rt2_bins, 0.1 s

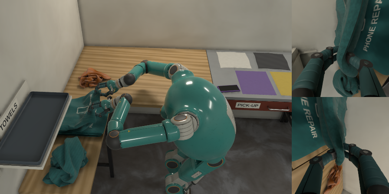R 586 -182 947, 88 1 -47, 47 1 88, 3, tips 0 -10 147, 12 10 147, -12 10 147. L 591 3 947, 89 -1 -45, -45 0 -89, 2, tips 0 12 146, 12 -8 148, -12 -7 147. Base. Camera 213 1228 2074, 4 -77 -63, -100 -5 0

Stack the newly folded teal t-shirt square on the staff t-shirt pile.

0 125 128 125 127 129 128 255 128 128 128 128 128 128 128 128 128 126 128 124 128 128 128 255 128 128 128 128 128 128 128 128 128 128 128 128
